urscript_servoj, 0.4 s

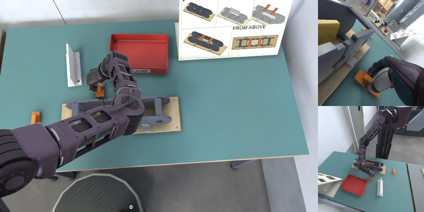R joints -14 51 4 66 99 -61 -93, 306 -439 29, 0 0 -100, 63 77 0, 12, tips 12 26 105, 20 51 105, 5 51 106, -9 36 47, -19 35 43. Torso joints 861. Base. Camera -172 -326 1006, 25 -23 -94, -68 -73 -1
servoj([-0.2411, 0.8959, 0.0770, 1.1495, 1.7345, -1.0695, -1.6305])
rq_move(216)
set_thumb([0.012, 0.026, 0.105])
set_index([0.020, 0.051, 0.105])
set_middle([0.005, 0.051, 0.106])
set_ring([-0.009, 0.036, 0.047])
set_little([-0.019, 0.035, 0.043])
set_torso([0.861])
set_base([0.000, 0.000, 0.0000])

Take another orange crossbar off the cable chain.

servoj([-0.2709, 0.9101, 0.0956, 1.1884, 1.7398, -1.0629, -1.5992])
rq_move(166)
set_thumb([0.012, 0.019, 0.105])
set_index([0.020, 0.059, 0.105])
set_middle([0.005, 0.060, 0.106])
set_ring([-0.009, 0.034, 0.051])
set_little([-0.019, 0.034, 0.046])
